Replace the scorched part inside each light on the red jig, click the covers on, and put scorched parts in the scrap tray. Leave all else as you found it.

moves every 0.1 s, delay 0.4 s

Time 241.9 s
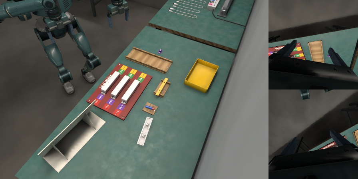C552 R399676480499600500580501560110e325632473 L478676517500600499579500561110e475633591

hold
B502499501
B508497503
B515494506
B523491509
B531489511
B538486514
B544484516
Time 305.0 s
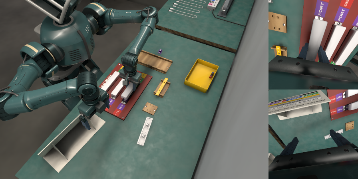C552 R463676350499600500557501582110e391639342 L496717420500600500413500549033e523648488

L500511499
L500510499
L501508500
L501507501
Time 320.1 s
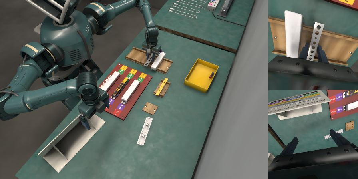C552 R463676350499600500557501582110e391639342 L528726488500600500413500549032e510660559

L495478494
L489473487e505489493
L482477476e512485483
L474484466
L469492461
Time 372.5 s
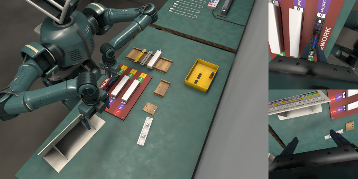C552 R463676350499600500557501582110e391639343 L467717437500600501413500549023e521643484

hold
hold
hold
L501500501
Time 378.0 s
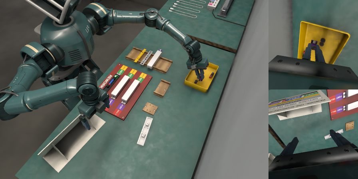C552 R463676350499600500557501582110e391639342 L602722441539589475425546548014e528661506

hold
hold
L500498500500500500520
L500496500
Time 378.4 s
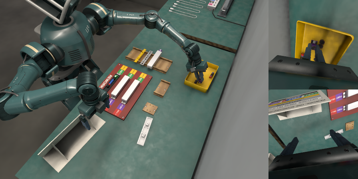C552 R463676350499600500557501582110e391639342 L602725441540588475425547547014e528663506

hold
L500498500
L500494500
L500487500
L500479500
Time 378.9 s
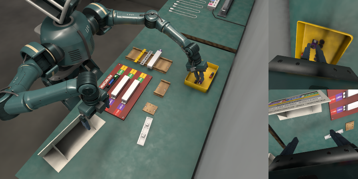C552 R463676350499600500557501582110e391639343 L602725441540588475425547548024e528663506

L499474502
L492480510501500502500
L484489520502499504500
L476496532503499505500e497487537
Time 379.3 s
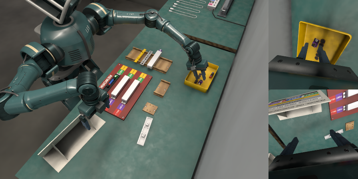C552 R463676350499600500557501582110e391639343 L602722441540588475425547547034e528662506

L469498539504499507500
L466500542504498508500
L466501543504498508500
L466501544504499508500
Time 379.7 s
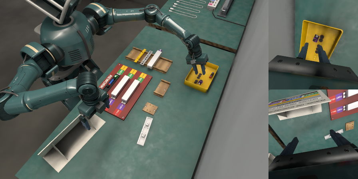C552 R463676350499600500557501582110e391639342 L600714444538589476424545548034e528657513

L466501544504499508500
L466501544505498508500
L466501544505498507500
L465501544504499508500
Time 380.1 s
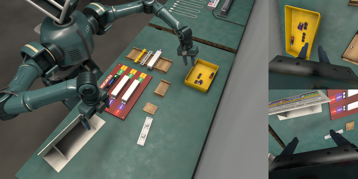C552 R463676350499600500557501582110e391639342 L585713463529594482419534548034e524653532

L466500543504499508500
L466501543505498508500
L466503543505498508500
L468509540504498507500
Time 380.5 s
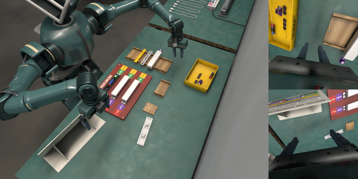C552 R463676350499600500557501582110e391639342 L570713482519598489415522548034e517654549

L473515535504499507500
L482518523503499506500
L492517511502499504500
L498510503
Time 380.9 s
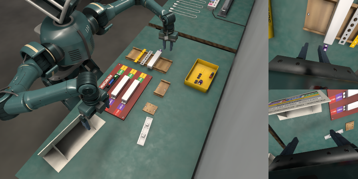C552 R463676350499600500557501582110e391639342 L555714501508600495412509547034e507658564

hold
L500500500
hold
L500501500500501500500
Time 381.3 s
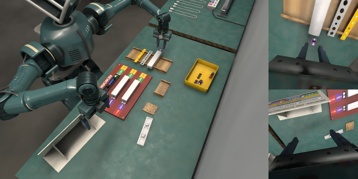C552 R463676350499600500557501582110e391639342 L547721511500600499411501545034e500662570

L501507501500503500500
L501513502500504500500
L501515501500503500500
L500514500
L500508500
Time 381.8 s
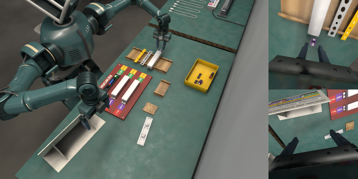C552 R463676350499600500557501582110e391639342 L547722511500600500411500546034e500662570

hold
hold
hold
L500500500500500500475
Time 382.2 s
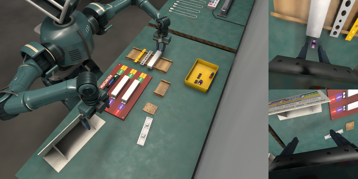C552 R463676350499600500557501582110e391639342 L547728511500600500413500549034e501662569

hold
hold
hold
hold
hold
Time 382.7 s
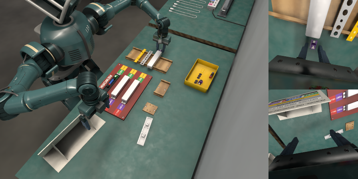C552 R463676350499600500557501582110e391639342 L547728512500600500413500549029e501662569

L500496500500500500495
L500488500
L500479499
L500471499
L495472495
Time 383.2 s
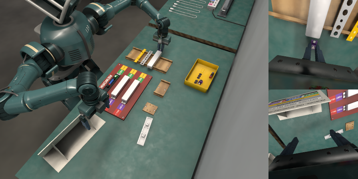C552 R463676350499600500557501582110e391639342 L547728512500600500413500549014e501662569

L487480487
L477488477
L469494469
Re500501500 L464498465e511493490
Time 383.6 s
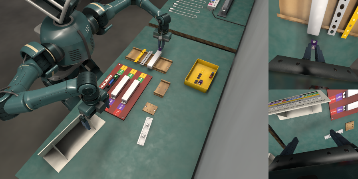C552 R463676350499600500557501582110e391639342 L547720511500600500413500549014e500662570

L462500463e514490486
L462499462
L461500462
L462500463
